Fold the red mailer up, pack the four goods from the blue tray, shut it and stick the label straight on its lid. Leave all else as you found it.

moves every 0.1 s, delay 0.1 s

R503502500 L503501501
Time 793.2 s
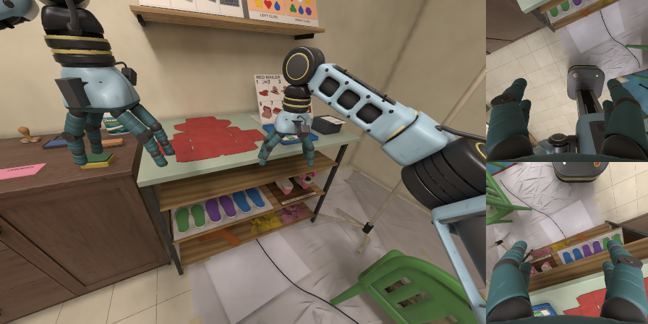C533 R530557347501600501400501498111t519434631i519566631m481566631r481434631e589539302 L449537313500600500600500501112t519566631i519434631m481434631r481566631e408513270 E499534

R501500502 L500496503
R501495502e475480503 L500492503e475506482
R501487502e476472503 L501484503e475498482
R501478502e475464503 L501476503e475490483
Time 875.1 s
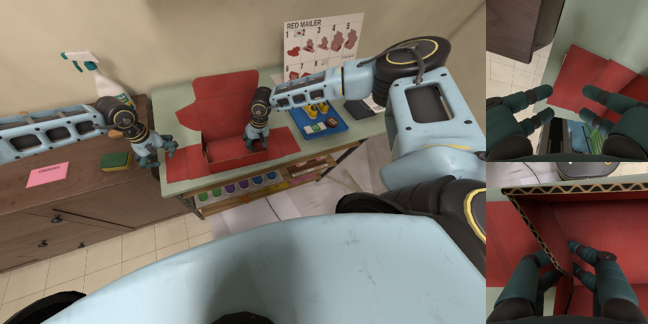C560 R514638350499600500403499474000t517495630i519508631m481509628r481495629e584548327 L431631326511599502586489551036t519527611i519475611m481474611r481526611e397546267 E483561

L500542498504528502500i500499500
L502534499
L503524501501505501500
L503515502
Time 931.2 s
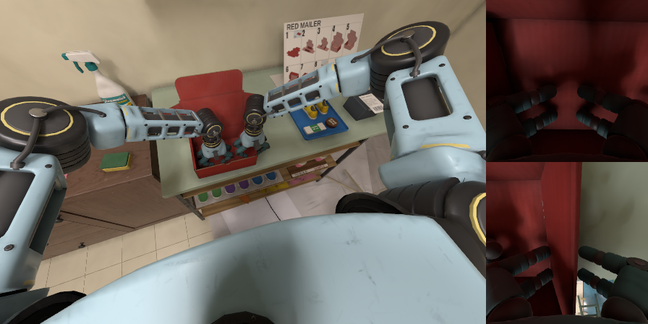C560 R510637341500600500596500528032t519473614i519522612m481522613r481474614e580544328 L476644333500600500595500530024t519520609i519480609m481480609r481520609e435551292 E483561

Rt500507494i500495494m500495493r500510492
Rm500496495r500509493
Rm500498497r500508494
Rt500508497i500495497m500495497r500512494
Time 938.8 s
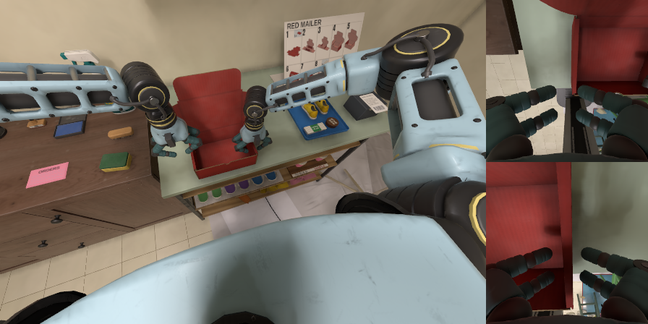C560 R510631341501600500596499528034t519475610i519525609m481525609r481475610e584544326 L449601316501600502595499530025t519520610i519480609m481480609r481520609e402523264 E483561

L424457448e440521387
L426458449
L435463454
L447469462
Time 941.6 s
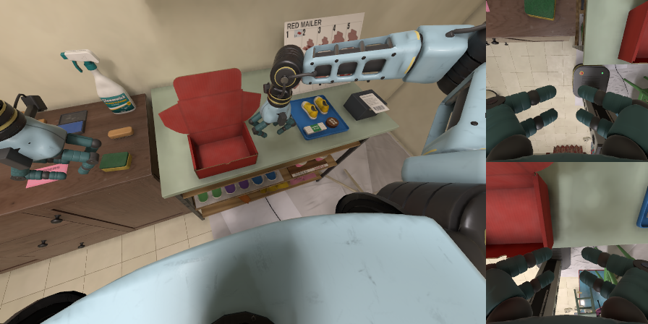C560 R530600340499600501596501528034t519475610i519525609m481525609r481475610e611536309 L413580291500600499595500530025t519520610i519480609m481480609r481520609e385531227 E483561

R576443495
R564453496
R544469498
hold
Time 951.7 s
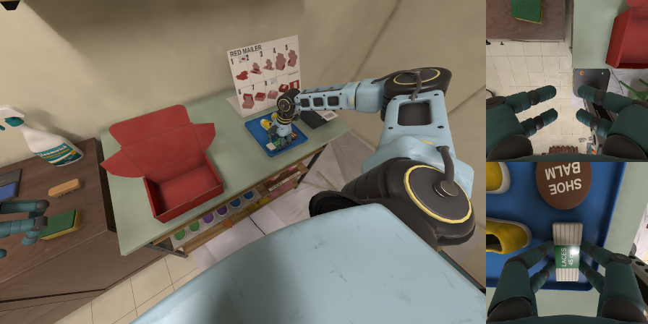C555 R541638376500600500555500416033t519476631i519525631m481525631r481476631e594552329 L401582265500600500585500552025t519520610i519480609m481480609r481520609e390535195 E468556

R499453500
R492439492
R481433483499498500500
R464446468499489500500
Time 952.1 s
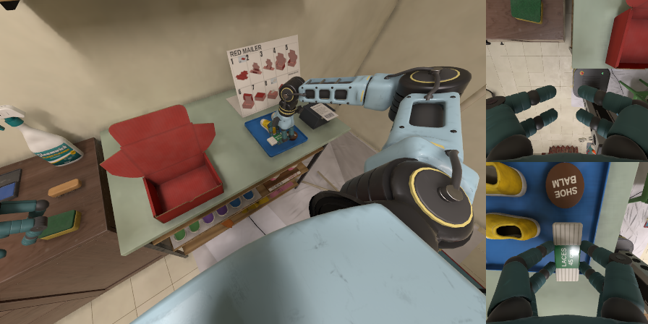C555 R539624375500600501555501416033t519476631i519525631m481525631r481476631e599549326 L401582265500600500585500552025t519520610i519480609m481480609r481520609e390535194 E468556

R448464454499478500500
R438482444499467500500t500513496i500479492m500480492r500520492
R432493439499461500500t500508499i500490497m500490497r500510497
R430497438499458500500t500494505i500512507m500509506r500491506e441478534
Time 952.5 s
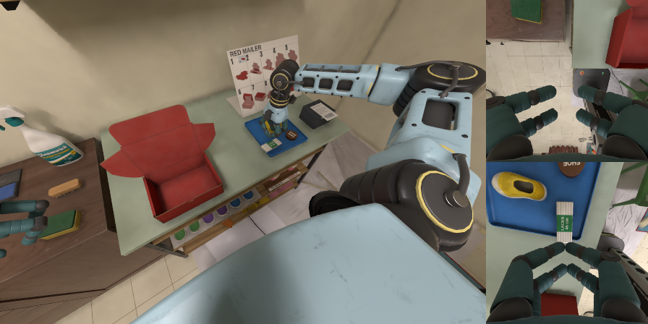C555 R524611361500600501572501431000t519491626i519504624m481506625r481494625e596547328 L401582265500600500585500552025t519520610i519480609m481480609r481520609e390535195 E468556

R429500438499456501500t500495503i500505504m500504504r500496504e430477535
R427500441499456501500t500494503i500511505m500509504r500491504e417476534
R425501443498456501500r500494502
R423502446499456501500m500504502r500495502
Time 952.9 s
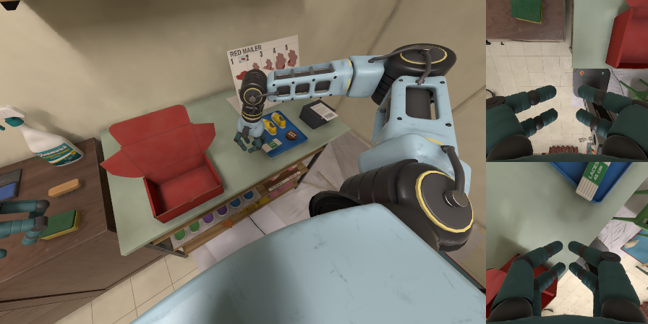C555 R501611342500600501596500471009t519486630i519511630m481512630r481488630e579542337 L401582265500600500585500552025t519520610i519480609m481480609r481520609e390535195 E468556

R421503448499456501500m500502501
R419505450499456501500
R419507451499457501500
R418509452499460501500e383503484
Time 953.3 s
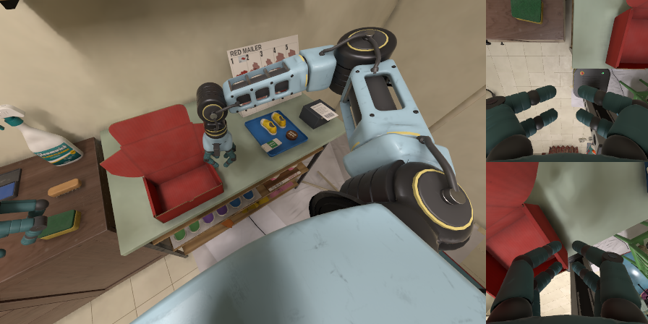C555 R476611327501600500599499517014t519485631i519515631m481515631r481484631e553541341 L401582265500600500585500552025t519520610i519480609m481480609r481520609e390534195 E468556

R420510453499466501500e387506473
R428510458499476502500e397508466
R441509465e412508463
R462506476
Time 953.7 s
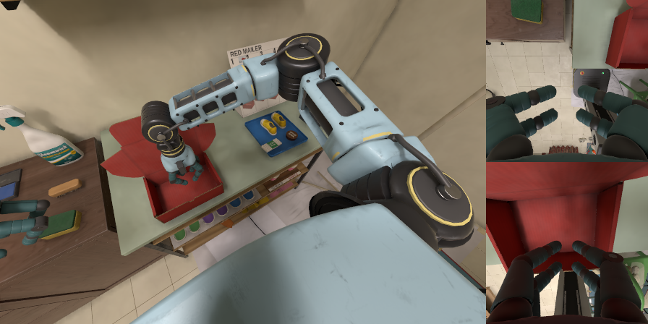C555 R452614313502600500587499549014t519485631i519515631m481515631r481484631e528544336 L402583265500600500585500552025t519520610i519480609m481480609r481520609e390535195 E468556

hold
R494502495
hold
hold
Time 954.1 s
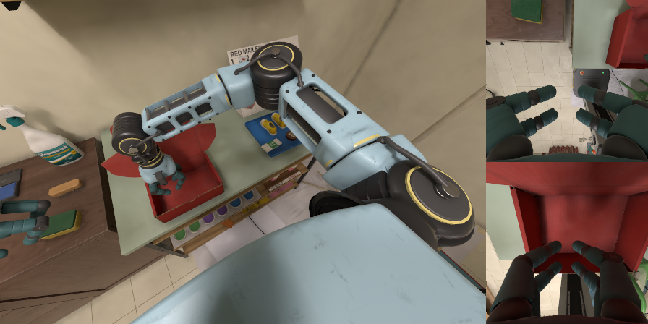C555 R445615309500600499585500552014t519485631i519515631m481515631r481484631e523544333 L402583265500600500585500552025t519520610i519480609m481480609r481520609e390535195 E468556

hold
R520499510
R540496521
R562493533501504500500
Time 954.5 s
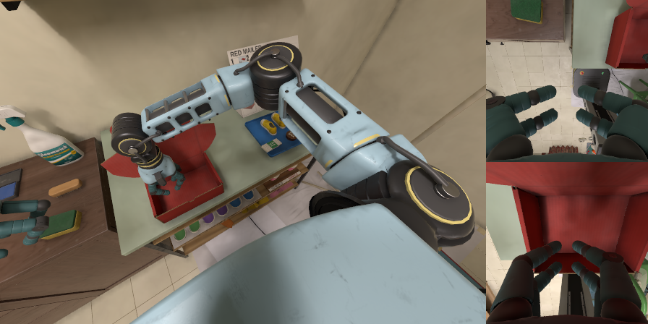C555 R447615310500600499585501552014t519485631i519515631m481515631r481484631e528544336 L402583265500600500585500552025t519520610i519480609m481480609r481520609e391535195 E468556

R576491541500509500500t500493500i500506500m500506500r500494500
R584491546500521499500t500484500i500516500m500516500r500485500
R587493548500532499500r500485500
R587496549500541499500t500490500
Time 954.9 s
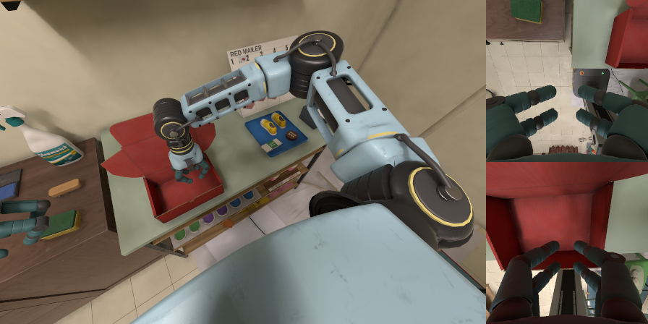C555 R468612321499600499591502541032t519475631i519524631m481523631r481476631e552541341 L402583265500600500585500552025t519520610i519480609m481480609r481520609e390535195 E468556

R587498551500546499500e561493494
R586502553500548499500
R585505556499548498500
R582509559499548498500
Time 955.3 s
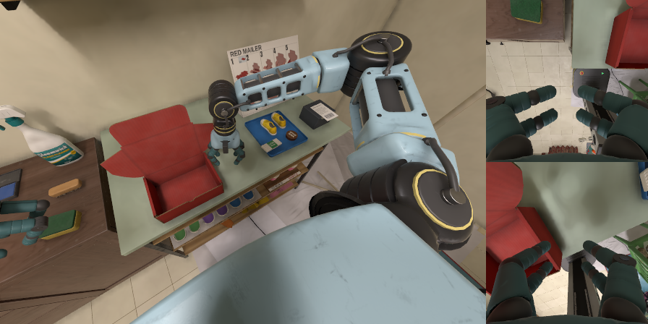C555 R494610337498600500600502495046t519469631i519531631m481531631r481469631e580543337 L401582265500600500585500552025t519520610i519480609m481480609r481520609e390535195 E468556

R579513563500548498500
R576516565500548499500
R572518565500547499500e517504490
R565517559500542499500e507499495
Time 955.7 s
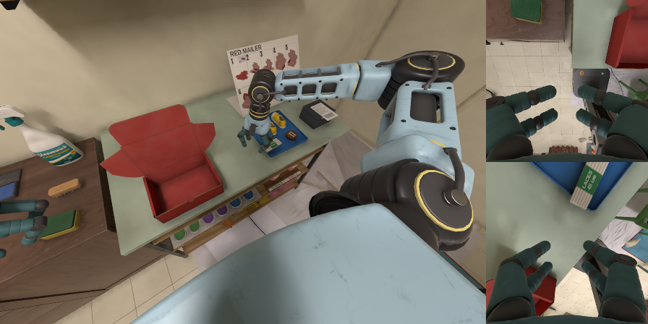C555 R517614356499600500584501446046t519469631i519531631m481531631r481469631e595548329 L401582265500600500585500552025t519520610i519480609m481480609r481520609e390535195 E468556

R554515550500535499500
R536510534501524499500
R520506519
hold
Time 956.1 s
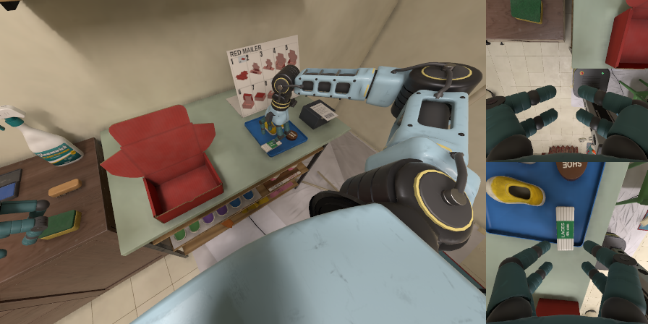C555 R533618370499600500560500420046t519469631i519531631m481531631r481469631e598549326 L401582265500600500585500552025t519520610i519480609m481480609r481520609e390535194 E468556

hold
hold
hold
R503512504497499503500t500499500i500501500m500501500r500499500
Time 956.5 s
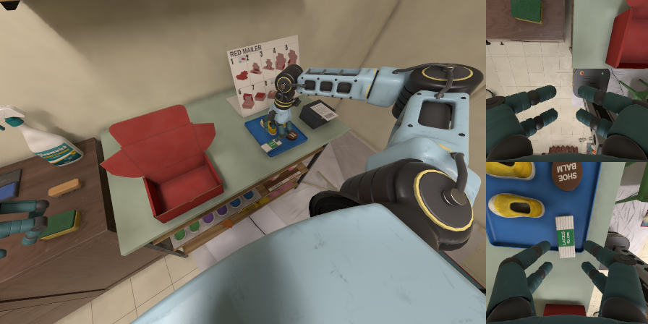C555 R534618371500600501558501418046t519469631i519531631m481531631r481469631e598549326 L401582265500600500585500552025t519520610i519480609m481480609r481520609e390535195 E468556

R504523506494497507500
R506536508491495511500
R506543508491494512500t500499500m500501500
R504543506493495510500
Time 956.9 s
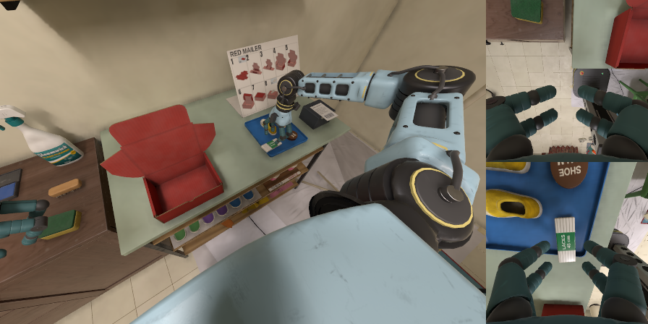C555 R535626373492599493561499421048t519468631i519532631m481532631r481468631e597551327 L401582265500600500585500552025t519520610i519480609m481480609r481520609e390535195 E468556

R502539504
R501531502
R500523501
R500514501
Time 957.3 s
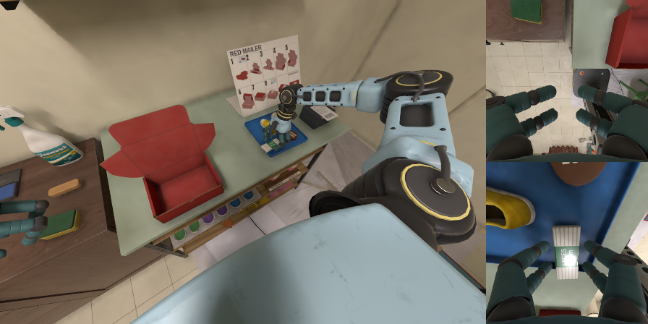C555 R536637373487599489563500422048t519468631i519532631m481532631r481468631e594554329 L401582265500600500585500552025t519520610i519480609m481480609r481520609e390535194 E468556

R500508501
hold
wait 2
Rt500512500i500488500m500488500r500512500
hold
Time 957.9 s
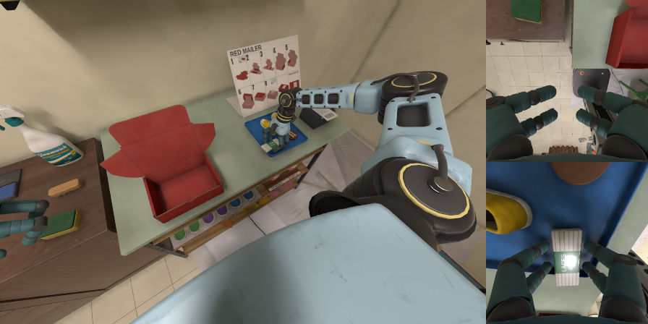C555 R536638373487599490563500422048t519468631i519532631m481532631r481468631e594554330 L401582265500600500585500552025t519520610i519480609m481480609r481520609e390535195 E468556

Rt500512500i500488500m500488500r500512500
Rt500503499i500495499m500496499r500505499
Rt500510497i500483495m500484495r500516495
Rt500517493i500472489m500473489r500527489
Rt500519493i500469487m500470488r500530487
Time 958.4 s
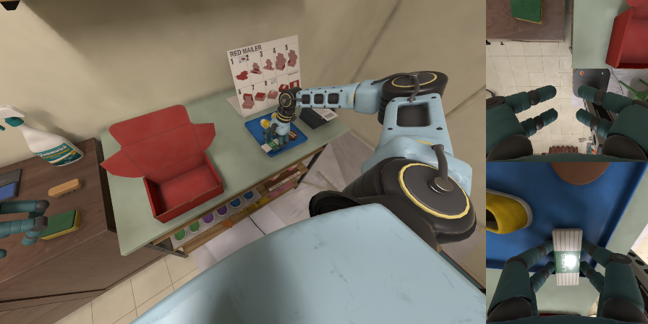C555 R536638373487599490563500422034t519475631i519526632m481526631r481475632e594554330 L401582265500600500585500552025t519520610i519480609m481480609r481520609e390535195 E468556

hold
Rm500471488
Rr500528488
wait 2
R500496501
R500487501
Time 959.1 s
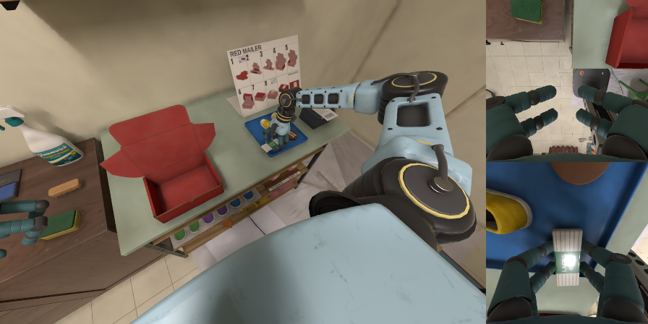C555 R536638373487599490563500422033t519476630i519525631m481525631r481476631e594554330 L401582265500600500585500552025t519520610i519480609m481480609r481520609e390535195 E468556

R500472501
R501462501
R501468501
R501481501
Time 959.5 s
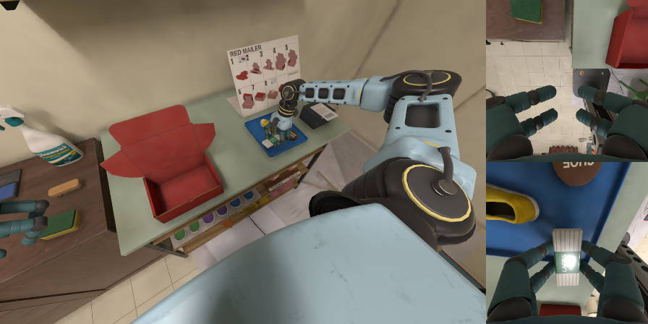C555 R536628373487599490563501422033t519476630i519525631m481525631r481476631e597552327 L401582265500600500585500552025t519520610i519480609m481480609r481520609e390535195 E468556

hold
hold
hold
hold
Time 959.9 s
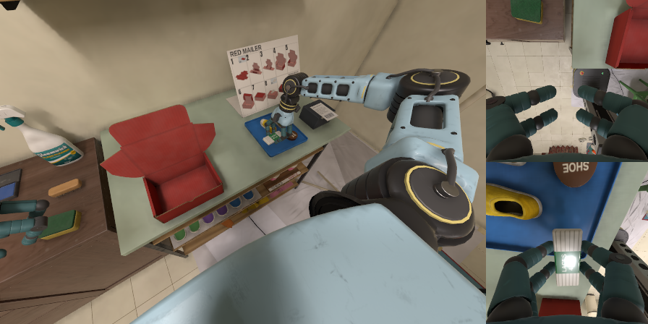C555 R536626373487599490563500422033t519476630i519525631m481525631r481476631e597551327 L401582265500600500585500552025t519520610i519480609m481480609r481520609e390535195 E468556

R496482498
R490465493499498500500
R474457478501490500500e492482505
R458463461502480500500
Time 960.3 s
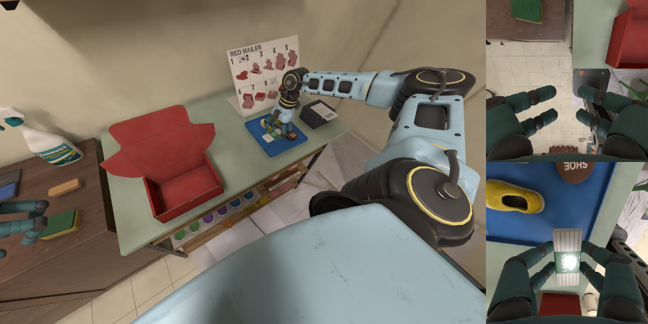C555 R533618371487599490565500424033t519476630i519525631m481525631r481476631e598550326 L401582265500600500585500552025t519520610i519480609m481480609r481520609e390535194 E468556

R444476447503470500500
R437487440504464499500
R433494437504461499500
R431498437504460500500e436479534
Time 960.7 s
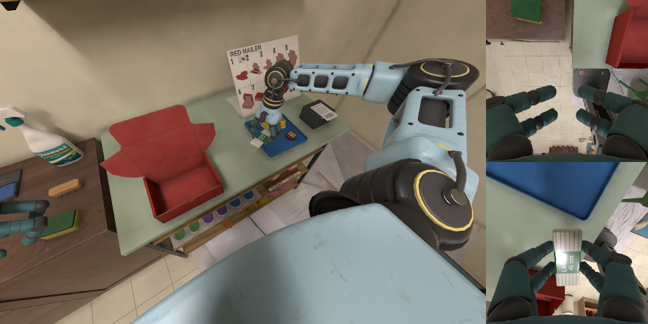C555 R514611354492599491586502450033t519476630i519525631m481525631r481476631e594547330 L401583265500600500585500552025t519520610i519480609m481480609r481520609e390535195 E468556

R428500439504460500500e421477535
R426500442504460500500e407478533
R424501446504459500500e395480527
R421502448504459500500
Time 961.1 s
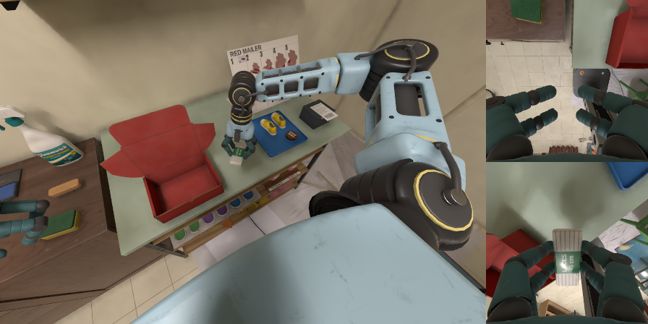C555 R492611336497600493600502491032t519476630i519525631m481525631r481476631e575542338 L401583265500600500585500552025t519520610i519480609m481480609r481520609e390535195 E468556

R420505450504459500500
R419507451504460501500
R419509452504463501500
R420510454503467501500
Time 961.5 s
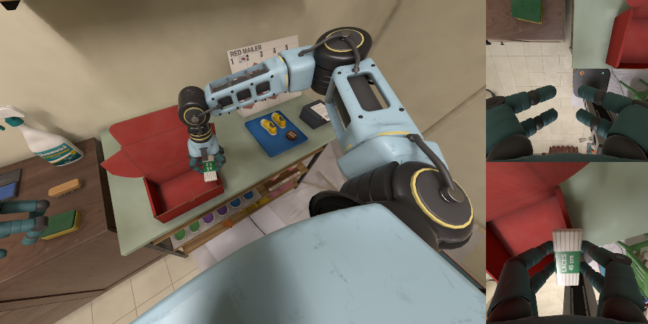C555 R466612322501600497594500533032t519476630i519525631m481525631r481476631e547541340 L401583265500600500585500552025t519520610i519480609m481480609r481520609e390535195 E468556

R428510458502477501500
R441508465
R462506476501494502500
R481503487
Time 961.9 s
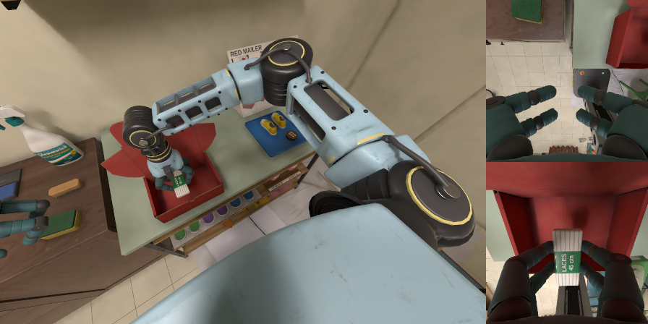C555 R446614311501600499586499551032t519476630i519525631m481525631r481476631e525544334 L402583265500600500585500552025t519520610i519480609m481480609r481520609e391534195 E468556

hold
hold
hold
hold
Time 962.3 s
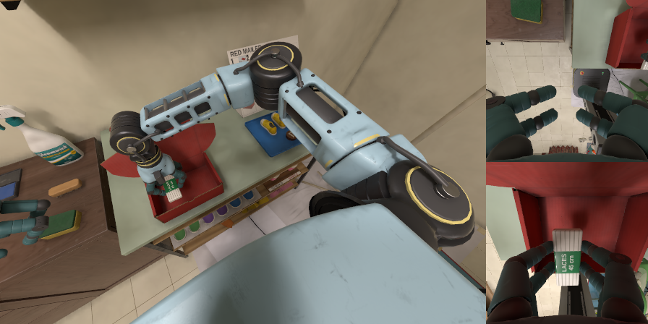C555 R444614309500600499586500552032t519476630i519525631m481525631r481476631e523544333 L402582265500600500585500552025t519520610i519480609m481480609r481520609e390534195 E468556

R502515502t500516494i500471488m500472488r500527488
R502529502t500515495i500473489m500473489r500526489
R502546503m500474490r500525490
R502554503t500514496i500475490m500475491r500524491e467524480
R502553502m500476491
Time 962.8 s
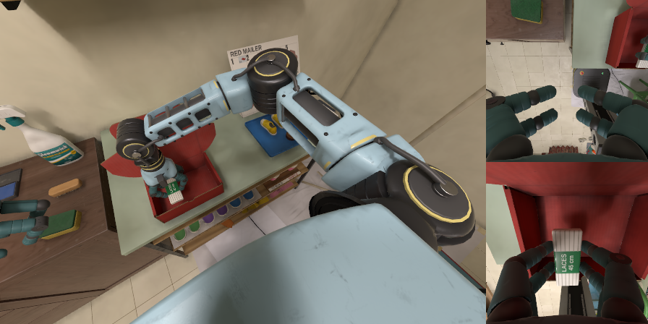C555 R444623309500600499586500552033t519476630i519525631m481525631r481476631e521549333 L402582265500600500585500552025t519520610i519480609m481480609r481520609e390534195 E468556

R502546501i500476491r500523491
R502535501501500501500
R503525501
R503515501t500514496m500477491
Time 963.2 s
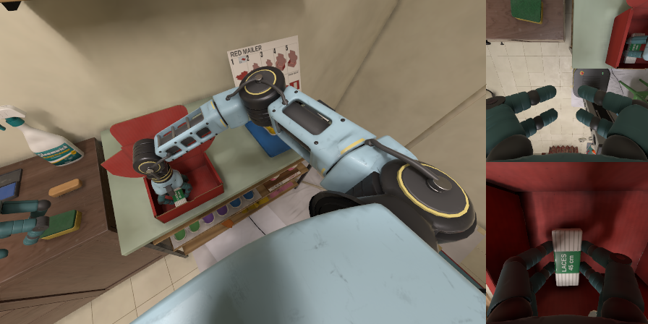C555 R444637310500600499586500552033t519476630i519525631m481525631r481476631e519555331 L402583265500600500585500552025t519520610i519480609m481480609r481520609e390535195 E468556

R503508501t500510497i500482494m500482494r500517494
Rt500503499i500494498m500494498r500506498
Rt500499500i500501500m500501500r500499500
Rt500497500i500503500m500503500r500497500
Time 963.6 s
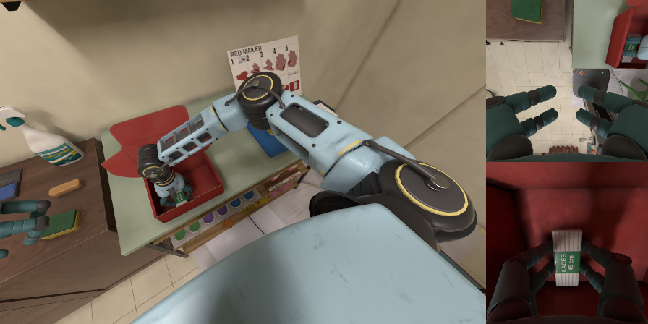C555 R444640310500600499586501552035t519474630i519526631m481526631r481474631e518556331 L402583265500600500585500552025t519520610i519480609m481480609r481520609e390535195 E468556

Rt500496500i500505500m500505500r500495500
Rt500491500i500509500m500509500r500490500
Ri500510500m500509500r500490500
Rt500495500i500509500m500509500r500490500
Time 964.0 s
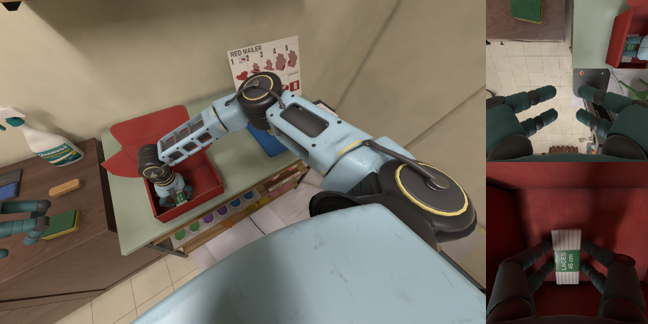C555 R444640310500600499586501552049t519467631i519532631m481533631r481467631e518556331 L402583265500600500585500552025t519520610i519480609m481480609r481520609e390535195 E468556

Ri500507500
Rm500504500
hold
Ri500501500m500501500r500501500
Rr500502500
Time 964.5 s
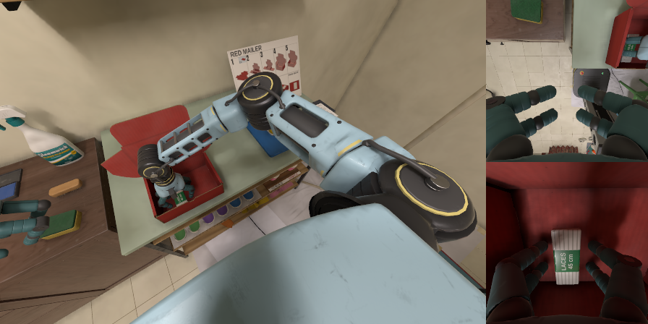C555 R444640310500600499586500552056t519465631i519538631m481538631r481463631e518556331 L402583265500600500585500552025t519520610i519480609m481480609r481520609e390535195 E468556

Ri500499500m500499500r500503500
Ri500498501r500503500
Rm500498501r500503500
Ri500497500m500497500r500503500
R502500501i500496500
R502491501m500498500r500501500
R502479501i500496500
R503463500i500499500
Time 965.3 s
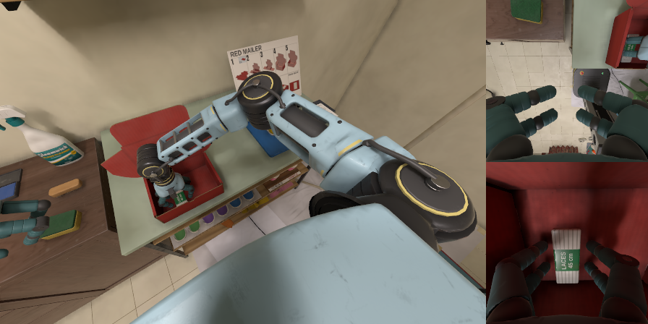C555 R444637309500600499586501552053t519465631i519535631m481535631r481465631e519555331 L402583265500600500585500552025t519520610i519480609m481480609r481520609e390535195 E468556

R506451500
R517441504
R531438511
R549450523
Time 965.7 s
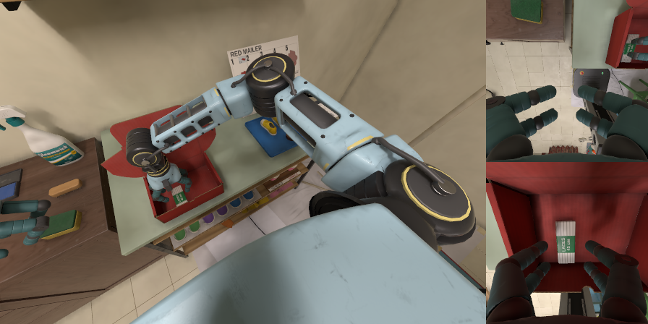C555 R447620310499600500586501552053t519465631i519534631m481535631r481465631e525546335 L402583265500600500585500552025t519520610i519480609m481480609r481520609e391535195 E468556

R565467533500501499500t500496501i500504500m500504500r500496500
R576483541500502499500
R580492544500503499500t500497500
R582497546500504498500e554490504
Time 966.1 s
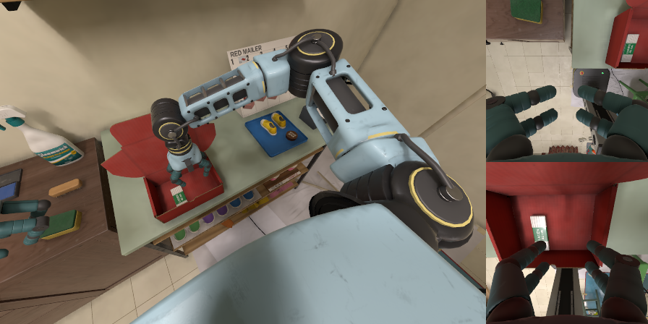C555 R467611320498600500586502550059t519462631i519537631m481538631r481462631e548541341 L402583265500600500585500552025t519520610i519480609m481480609r481520609e390535195 E468556

R582499546500504498500
R581500548500504498500
R581502549
R579504551500503499500
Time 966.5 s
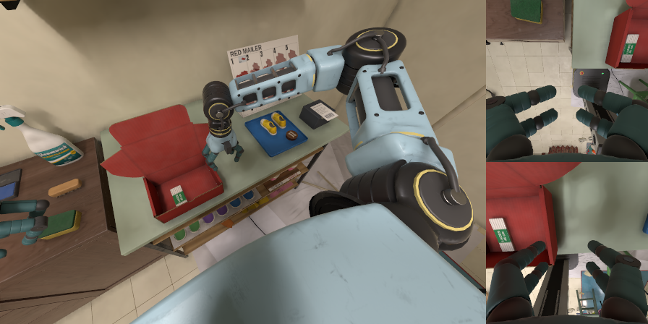C555 R491610335499600500588501547060t519462631i519538631m481538631r481462631e574541339 L401582265500600500585500552025t519520610i519480609m481480609r481520609e390535195 E468556

R578506552500503499500
R576508555500504499500
R574510557500504499500e527502485
R573511558500504498500
